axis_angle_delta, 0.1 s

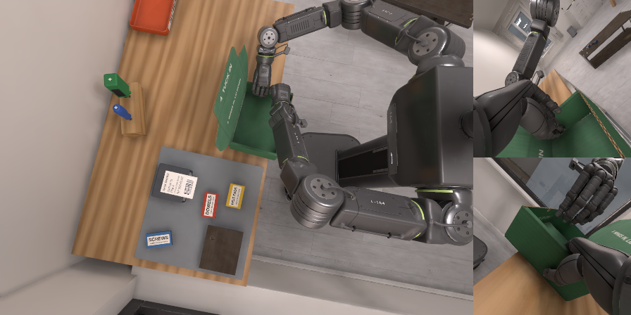R 463 -226 846, 1 27 -96, 3 96 27, 5, tips 15 35 104, 17 53 105, 4 52 104, -10 50 101, -23 55 92. L 414 -179 928, 10 -21 -97, 13 97 -20, 2, tips 7 -27 101, 20 -42 105, 3 -41 105, -11 -42 102, -23 -44 92. Base. Camera 564 171 1865, -1 -13 -99, -100 -6 2

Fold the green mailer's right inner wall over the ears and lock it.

right position: 0.7 0.0 -0.2; rotation: -0.96 0.04 -0.26 5.7; gripper: 0.0; thumb: 0.0 1.4 -0.6; index: 0.0 -0.8 -0.2; middle: 0.0 -0.2 -0.1; ring: 0.0 -0.3 -0.1; little: 0.0 -0.2 -0.1
left position: -0.9 -3.1 -0.8; rotation: -0.33 -0.57 -0.75 1.6; gripper: 0.3; thumb: 0.3 0.0 0.2; index: -0.1 0.0 0.0; middle: 0.0 0.0 0.0; ring: 0.0 -0.1 0.0; little: 0.0 -0.1 0.0
